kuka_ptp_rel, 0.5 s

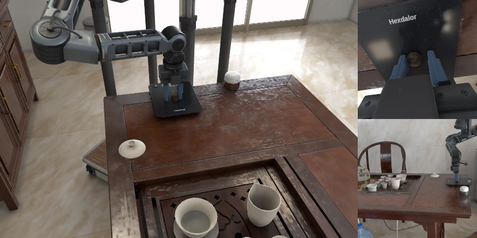R joints -18 69 -111 125 -116 85 -77, 355 358 36, -4 -5 -100, 71 -71 0, 39. Torso joints 345. Camera 1133 871 655, -67 -42 -62, -53 85 0

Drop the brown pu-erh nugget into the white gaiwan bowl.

PTP_REL {A1 11.51, A2 2.05, A3 -4.34, A4 5.30, A5 -1.93, A6 -3.61, A7 -5.55}
GRIP(39.2)
